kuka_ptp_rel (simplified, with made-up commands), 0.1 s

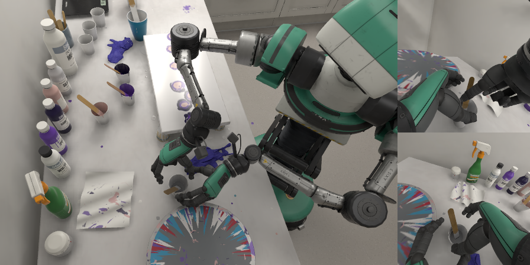R joints 91 73 -73 122 56 -85 110, 545 -281 120, 21 31 -93, 59 -80 -13, 76, tips 15 1 124, 23 92 125, 6 92 125, -10 41 65, -21 39 60. L joints 81 3 -90 94 -5 -65 145, 542 -251 106, 37 -80 -48, -93 -33 -17, 83, tips 15 2 124, 21 -96 125, 5 -96 125, -7 -97 122, -23 -99 105. Torso joints 148. Camera 802 -99 901, -47 -23 -85, -54 84 7

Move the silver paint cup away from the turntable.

R: GRIP(76.3)
L: PTP_REL {A1 0.11, A2 -0.01, A3 0.14, A4 0.00, A5 0.17, A6 0.00, A7 -0.15}
L: GRIP(83.2)
